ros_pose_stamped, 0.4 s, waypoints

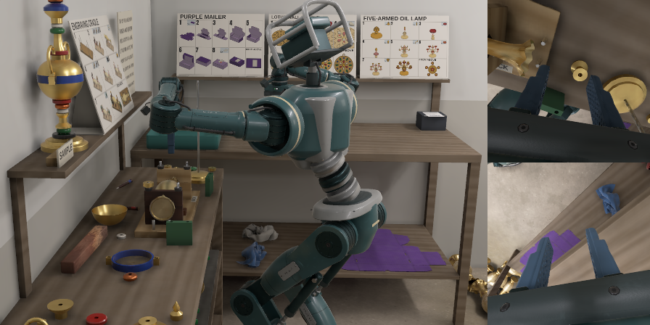R 320 -321 955, 0 -1 -100, 100 0 0, 40. L 451 191 907, -1 1 -100, 59 -81 -1, 45. Base. Camera -876 1881 1420, 51 -82 -25, -85 -53 1
right_pose: {position: {x: 0.3203, y: -0.3205, z: 0.9546}, orientation: {x: 0.707, y: 0.707, z: -0.004, w: 0.001}}
right_gripper: {position: 0.0401}
left_pose: {position: {x: 0.4514, y: 0.1908, z: 0.9068}, orientation: {x: -0.950, y: -0.311, z: 0.003, w: 0.007}}
left_gripper: {position: 0.0447}
base: {forward: 0.0000, left: 0.0000, turn_left: 0.000}

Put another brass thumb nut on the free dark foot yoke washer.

right_pose: {position: {x: 0.3204, y: -0.3204, z: 0.9545}, orientation: {x: 0.707, y: 0.707, z: -0.004, w: 0.000}}
left_pose: {position: {x: 0.5570, y: 0.0900, z: 0.8699}, orientation: {x: -0.857, y: -0.515, z: -0.003, w: 0.002}}
